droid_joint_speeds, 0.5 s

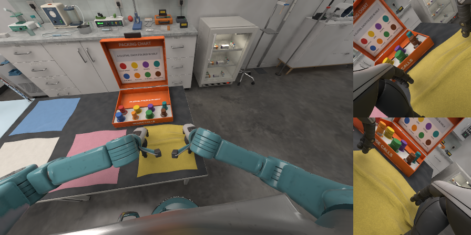R joints 31 25 -56 132 0 -102 60, 393 -93 34, 1 0 -100, 100 0 1, 84, tips 15 -3 124, 21 96 127, 4 96 126. L joints 48 33 -73 130 12 -99 77, 401 96 34, 0 0 -100, -100 0 0, 84, tips 15 3 125, 22 -96 126, 4 -97 125. Torso joints 277. Base. Head -8 52. Camera 155 -10 525, 61 -9 -79, -14 -99 0

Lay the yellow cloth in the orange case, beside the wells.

[-0.01, 0.00, 0.00, 0.00, -0.01, 0.01, 0.00, 0.12, 0.000, 0.000, 0.000, 0.000, 0.000, 0.000, 0.000, 0.000, 0.000, 0.00, 0.00, 0.00, 0.00, -0.01, 0.01, 0.00, 0.13, 0.000, 0.000, 0.000, 0.000, 0.000, 0.000, 0.000, 0.000, 0.000, 0.000, 0.000, 0.000, 0.000, 0.00, 0.00]
